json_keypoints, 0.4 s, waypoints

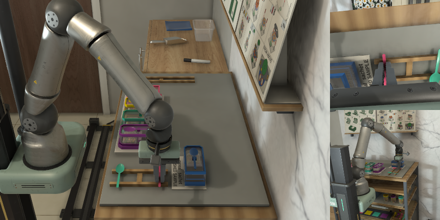R 432 -203 37, 0 5 -100, -100 0 0, 5. Base. Camera 457 -1049 799, -1 85 -53, 100 1 0
{"arm": {"points": [432.9, -209.1, 156.8, 444.8, -202.6, 36.9, 420.0, -202.7, 37.0]}, "base": [0.0, 0.0, 0.000]}

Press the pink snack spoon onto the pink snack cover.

{"arm": {"points": [429.5, -182.5, 230.5, 439.7, -175.9, 110.7, 419.8, -177.7, 110.6]}}
